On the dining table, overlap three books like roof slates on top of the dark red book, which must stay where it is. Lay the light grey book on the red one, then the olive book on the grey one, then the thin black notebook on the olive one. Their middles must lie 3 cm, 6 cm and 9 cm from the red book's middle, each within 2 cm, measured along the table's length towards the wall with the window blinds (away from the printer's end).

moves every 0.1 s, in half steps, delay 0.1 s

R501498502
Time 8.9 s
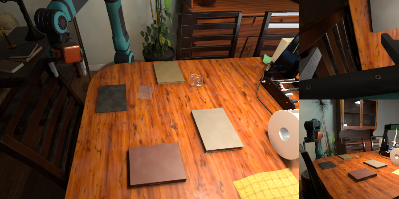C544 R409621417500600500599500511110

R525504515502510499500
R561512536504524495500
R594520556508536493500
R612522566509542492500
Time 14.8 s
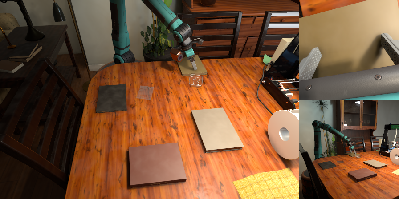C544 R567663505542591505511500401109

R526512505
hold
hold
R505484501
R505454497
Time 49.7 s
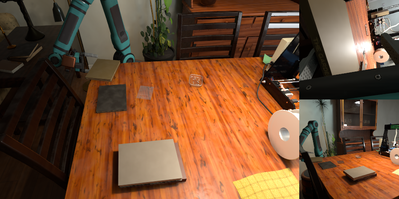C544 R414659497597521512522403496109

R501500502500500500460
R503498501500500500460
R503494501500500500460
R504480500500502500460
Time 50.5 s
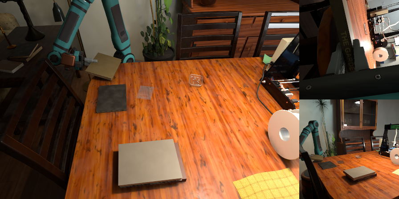C544 R415655496597522511522403495016

R543428432496530498500
R554448414496536498500
R561466403497542495500
R567482393497544495500
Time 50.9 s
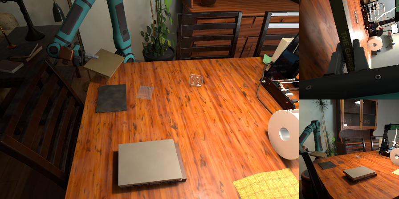C544 R423642483597522493521403493016

R569490389497548495500
R568492387498548497500
R568492387498548497500
R565492387496546498500
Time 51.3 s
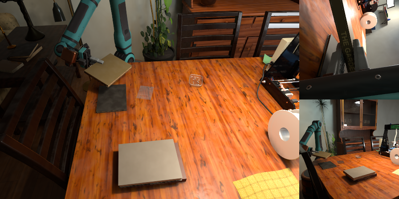C544 R433641467593520470518402489016

R564494385496544498500
R563494383496540498500
R563494383498538497500
R562494381496536498500
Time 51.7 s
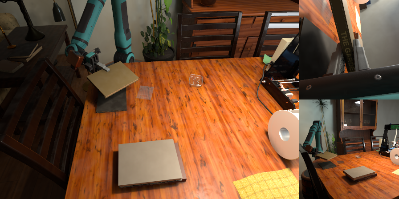C544 R444640448583519448514402486016

R559494381496534498500
R557494377496530498500
R558494375498528497500
R557494373499526498500
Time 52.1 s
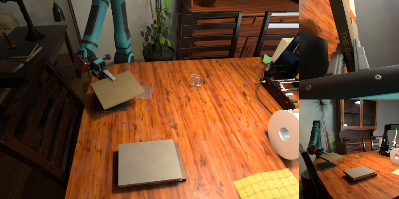C544 R454640427571518432510402485016

R557494373497524499500
R557494373497522499500
R556494371496522498500
R556494371496522498500
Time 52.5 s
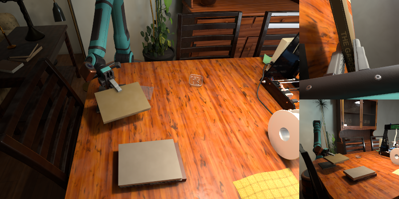C544 R464640406561517422507402484016

R556492371497522499500
R557494373497520499500
R557494373497520499500
R555496374496520498500
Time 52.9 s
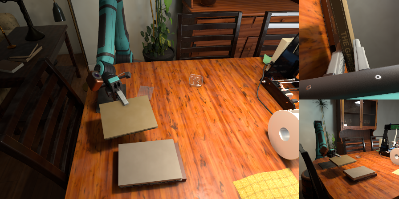C544 R473639384550517415504402483016

R553498378497520499500
R548508392497516499500
R540520411497512499500
R529536436497508499500
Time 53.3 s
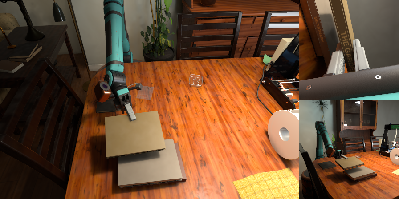C544 R482639364541516410502401483016

R520546455
R513544476
R507532489
R502518496
